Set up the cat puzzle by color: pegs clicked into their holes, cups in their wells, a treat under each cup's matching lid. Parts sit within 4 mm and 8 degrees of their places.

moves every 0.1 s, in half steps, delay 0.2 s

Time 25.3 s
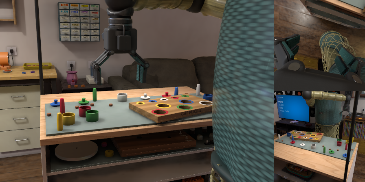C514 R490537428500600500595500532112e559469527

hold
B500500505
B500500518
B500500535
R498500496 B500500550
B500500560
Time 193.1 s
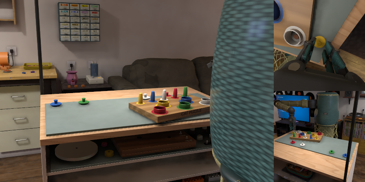C514 R603574554500600500588500548032e722506539

hold
hold
hold
R497512500
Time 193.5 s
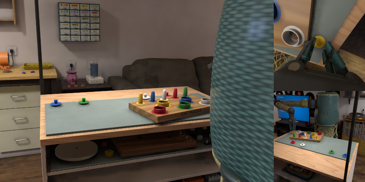C514 R603575554500600500588501547032e723507539

R496526498
R499532498
R500532500
R500522500
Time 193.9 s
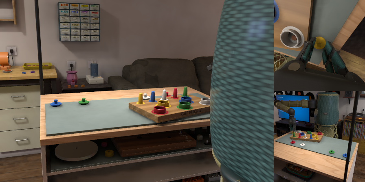C514 R603578554500600500588501547032e722507540

R499512498
hold
hold
R500498500500500500468
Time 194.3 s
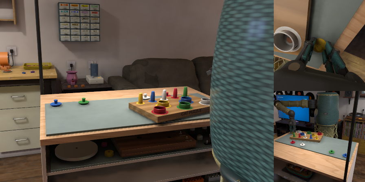C514 R603583554500600500588501547032e721507540

hold
hold
hold
hold
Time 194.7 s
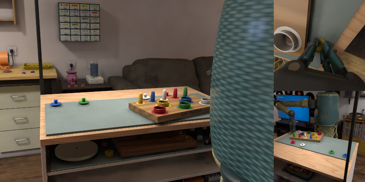C514 R603583554500600499588501547014e721507540

hold
R499478498
R498452497
R488426494
R473412491
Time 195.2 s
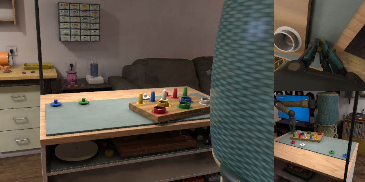C514 R603581554499600500588501547014e722507540

R443432481
R415462472
R402486467e404484579
R398496465e394490576
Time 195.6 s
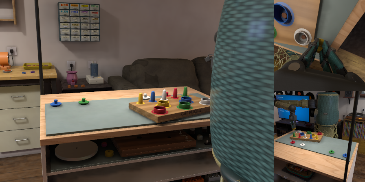C514 R597565551499600500588501547014e717504545

R399500464
R398500465
R398498465
R398498465
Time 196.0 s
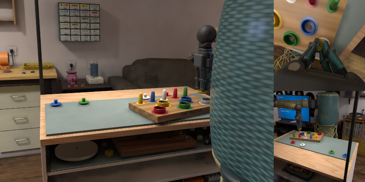C514 R575564544500600500588500547014e694501561

R398502465e382492543
R400504466e384500536
R406506466e387498527
R414508470e396498519
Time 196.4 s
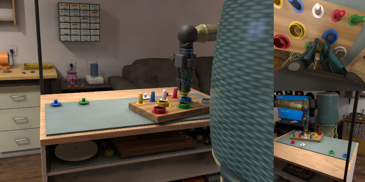C514 R552564537500600500588500547014e667497573

R437512478e426508512
R462514486e456504506
R484510495e481504502
hold
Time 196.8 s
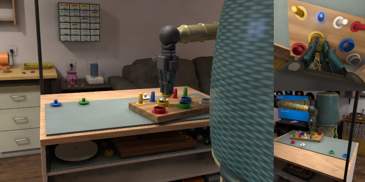C514 R534566530501600500588499547014e644497578

hold
hold
R503508500
R503516500
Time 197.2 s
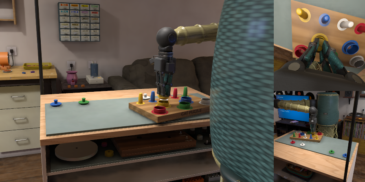C514 R532567530500600500588500547014e642498578

R502520499
R500518500
R500518500
R500518500
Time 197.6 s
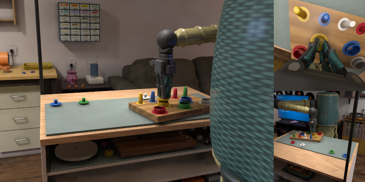C514 R533570530500600500588500547014e642499578

R500512500
hold
hold
R499504498500500500518
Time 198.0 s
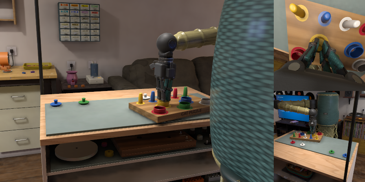C514 R533573530500600500588500547014e642500578

hold
hold
hold
R500486500
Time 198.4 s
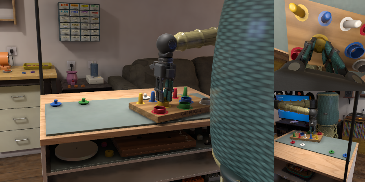C514 R533574530500600499588500547032e642500578

R498464501
R491450522e503480498
R480450556e506484498
R471462583e504488499
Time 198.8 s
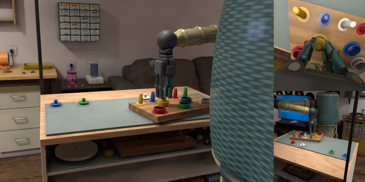C514 R532568531500600500588500547032e642498578

R466482597e494492499
R464496601e488502501
R464500601
R465506602
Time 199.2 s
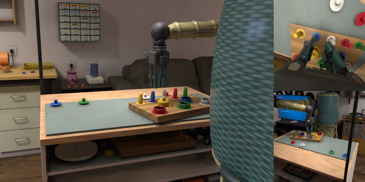C514 R526562549500600499588501547032e643496578

R465514602
R468526593e474514502
R471546580e477528503
R480554556
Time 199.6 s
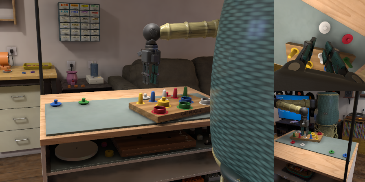C514 R518564572500600499588501547032e639496578

R489546529
R496530508
R499514498
hold
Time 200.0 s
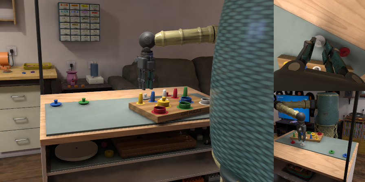C514 R514574582500600499588501547032e634501579

hold
hold
R499512498
R498526501
R498534501
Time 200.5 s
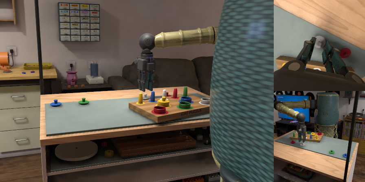C514 R514575582500600499588501547032e634502579

R498534501
R499524498
R500512497
hold
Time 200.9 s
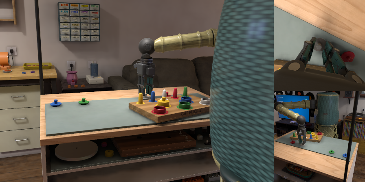C514 R514582583500600499588501547032e633505579

hold
R500500500500500500468
hold
hold
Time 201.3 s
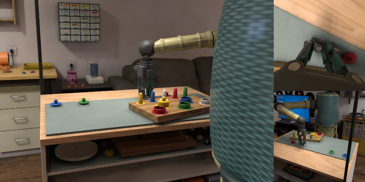C514 R514583582500600500588501547032e633505579

R499498498
hold
hold
hold
R502478499
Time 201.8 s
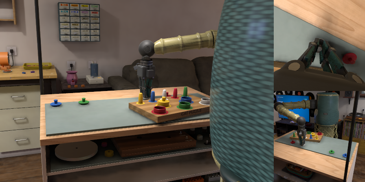C514 R514583582500600499588501547013e633505579

R503454498e507484500
R515430491e522478499
R529418482
R549422472500502500500
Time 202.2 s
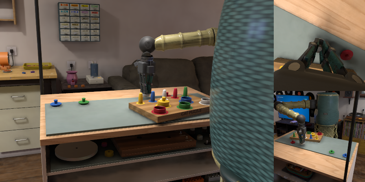C514 R515577582500600499588501547013e634503579

R566438462
R577458456499502498500
R583472451e580494486
R587486449e585502483
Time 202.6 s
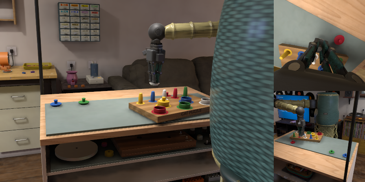C514 R527561575499600500589501546013e646497577

R588494450499502498500e585506480
R589498452
R591500451
R589504449499502498500
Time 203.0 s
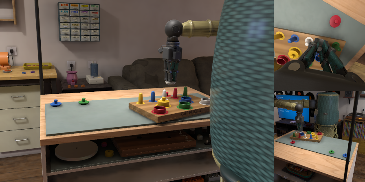C514 R546558565499600500589501545013e664496574

R589504449
R589508449
R586512451e586518457
R579522455499502498500e578524457
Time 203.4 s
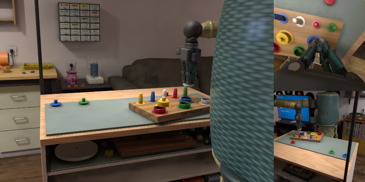C514 R566559554499600501590501544013e684497566

R570530459
R545534473
R523530487499502498500
R508518497
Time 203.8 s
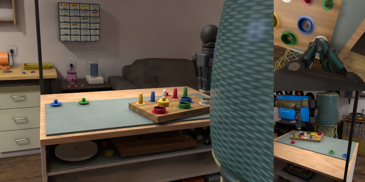C514 R582564545499600500590500543013e701501557

hold
hold
hold
hold
R496498498
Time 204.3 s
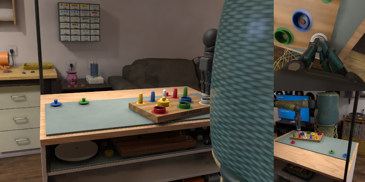C514 R584567544500600500591500542013e704503555

hold
hold
hold
R499508498
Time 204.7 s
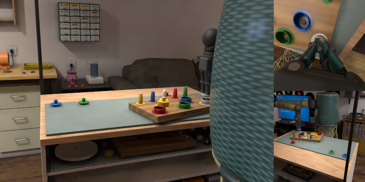C514 R584567544500600500591500542013e703503555

R499516498
R500518500
R500518500
R500518500
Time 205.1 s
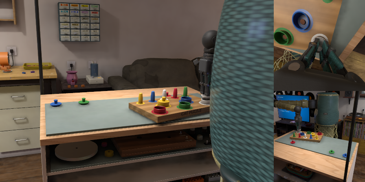C514 R584569544500600500591500542013e703503556

R499518498
R499512498
hold
hold
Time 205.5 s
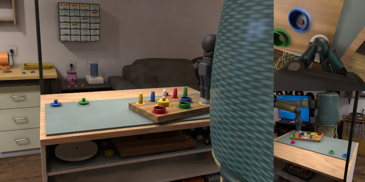C514 R584573544500600500591500542013e703504556

R500504500500500500519
hold
hold
hold
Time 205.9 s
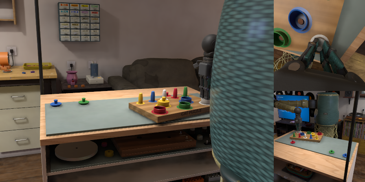C514 R584573544500600500591500542025e703504556

R499486498
R499466498
R489450511
R470446536
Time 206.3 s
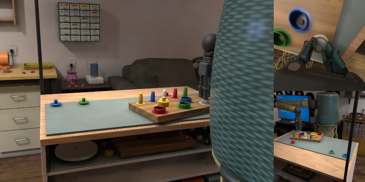C514 R584572544500600500591500542033e703504556

R449460559e455490530
R438482573
R435496580
R432500580
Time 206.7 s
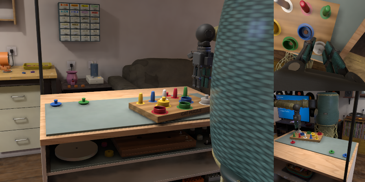C514 R576562553500600500591500542033e698501559

R433500580
R431502581
R431506581e434502528
R431514581
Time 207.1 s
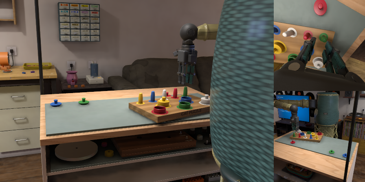C514 R561562571500600499591500542033e683498567

R438530573
R448544563
R463550544
R481544522
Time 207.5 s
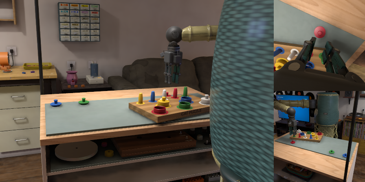C514 R547567588500600499591500542033e667499573

R495530506
R498512501
hold
hold
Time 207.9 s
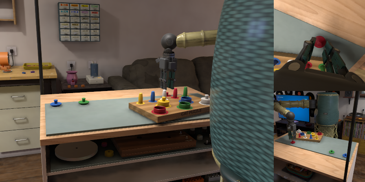C514 R543575593500600499591500542033e661501575

hold
hold
R503500500
R504500499
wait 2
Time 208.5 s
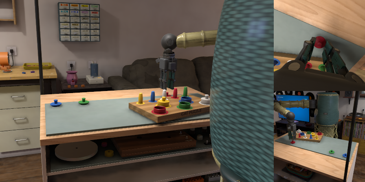C514 R543575593500600500591500542033e661502575

hold
R499512498e500510500
R499526498e498520501
R497532500e498516501
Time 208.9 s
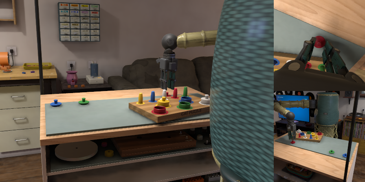C514 R543575593500600500591500542033e662502575

R497532500
R500526497
R499510498
hold
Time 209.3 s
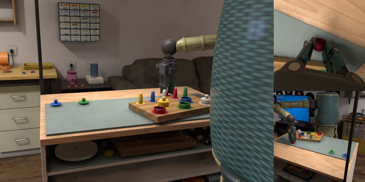C514 R543582593500600500591500542033e661505575

R499500498
R500500500500500500468
hold
hold
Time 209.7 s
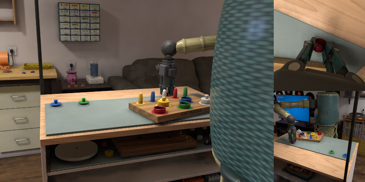C514 R543583593500600500591500542032e661505575

hold
hold
hold
R499476496
R498448491
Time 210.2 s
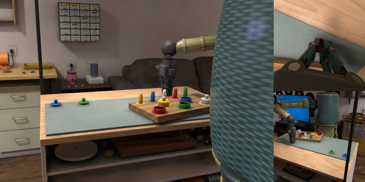C514 R543583593500600500591500542013e661505575

R495424476
R490414457e502474499
R486422435
R484442417
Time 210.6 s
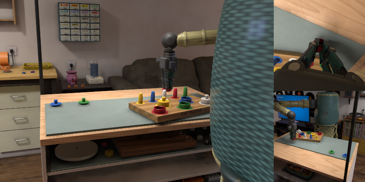C514 R543571589499600500591500542013e662501575

R480462402
R479476397
R478490393
R477496391e465496507
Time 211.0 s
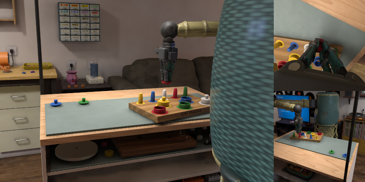C514 R539559570500600501591500542013e660496575

R476500393e459502509
R477500391
R477502391
R477504391
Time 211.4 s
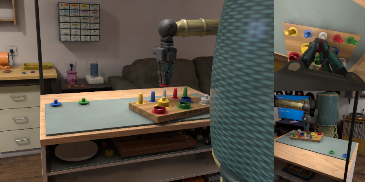C514 R535558547500600501591500542013e652495576

R476506393e429500506
R477510394
R479520400
R482528411
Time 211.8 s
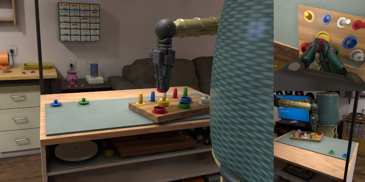C514 R530559523500600501591500542013e639493578

R488534441
R494532472e477526503
R500520490e494522502
Re500504500
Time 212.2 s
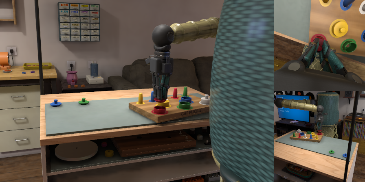C514 R527566508500600500591499542013e623494578

R499500498
hold
hold
hold
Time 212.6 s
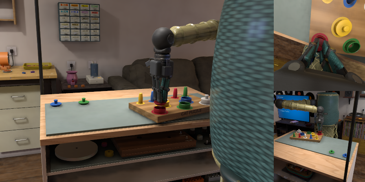C514 R526567507500600500591500542013e622496578

hold
R501500502
hold
hold
hold
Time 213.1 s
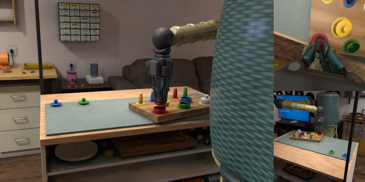C514 R527567507500600500591500542013e623496578

R500508500
R500516500
R500518500
R500516500
